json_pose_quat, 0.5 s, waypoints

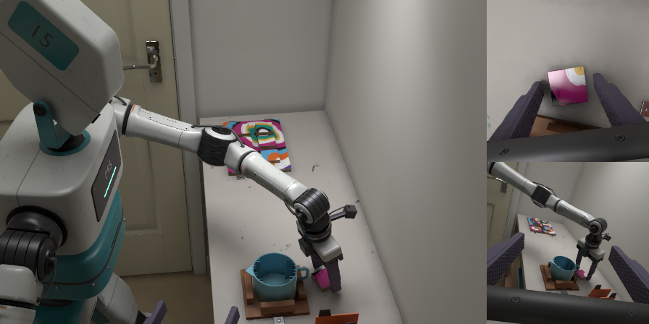R 372 -305 309, 21 97 -7, 96 -19 21, 128. L 629 54 25, 20 11 -97, 49 -87 0, 76. Base. Camera 514 -994 1192, -6 78 -62, 100 7 -1
{"right": {"position": [0.372, -0.305, 0.309], "rotation": [0.370, -0.518, -0.516, -0.573], "gripper": 0.128}, "left": {"position": [0.629, 0.054, 0.025], "rotation": [0.029, -0.961, -0.251, -0.110], "gripper": 0.076}, "base": [0.000, 0.000, 0.000]}

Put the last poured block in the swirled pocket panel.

{"right": {"position": [0.372, -0.306, 0.309]}, "left": {"position": [0.629, 0.054, 0.023], "rotation": [0.030, -0.961, -0.250, -0.112], "gripper": 0.024}}
